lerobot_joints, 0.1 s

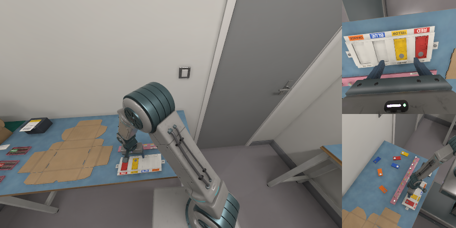R joints -50 34 0 115 0 30 48, 357 347 56, 1 1 -100, -3 100 1, 81. Torso joints 537. Base. Camera 6 146 734, 73 -4 -68, -5 -100 0
{"j1.pos": -49.6, "j2.pos": 34.0, "j3.pos": -0.1, "j4.pos": 115.5, "j5.pos": -0.4, "j6.pos": 29.9, "j7.pos": 48.1, "grip.pos": 74, "t1.pos": 537.1, "forward.pos": 0.0, "left.pos": 0.0, "turn_left.pos": 0.0}

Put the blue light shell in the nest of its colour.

{"j1.pos": -44.5, "j2.pos": 34.4, "j3.pos": -1.3, "j4.pos": 111.0, "j5.pos": -1.1, "j6.pos": 32.9, "j7.pos": 44.1, "grip.pos": 74, "t1.pos": 537.0, "forward.pos": 0.0, "left.pos": 0.0, "turn_left.pos": 0.0}
